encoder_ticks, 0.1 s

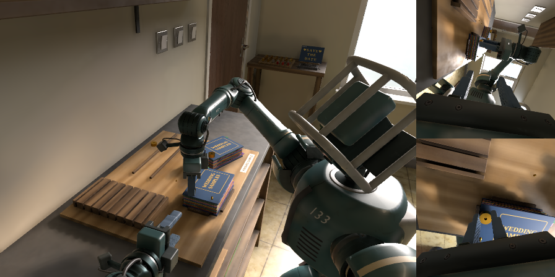R joints 131 46 -112 113 -61 88 63, 388 -182 76, 0 0 -100, -3 -100 0, 22. L joints 92 42 -86 87 -11 71 9, 433 38 138, -41 -90 -17, -7 -16 99, 50. Torso joints 221. Base. Camera 419 540 625, -9 -88 -47, -100 8 4
3543,2566,779,3329,1359,3052,2764,22,3097,2528,1065,3041,1923,2852,2151,50,221,0,0,2048

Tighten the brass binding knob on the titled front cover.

3585,2556,729,3332,1379,3025,3067,17,3098,2527,1065,3041,1923,2852,2152,50,220,0,0,2048
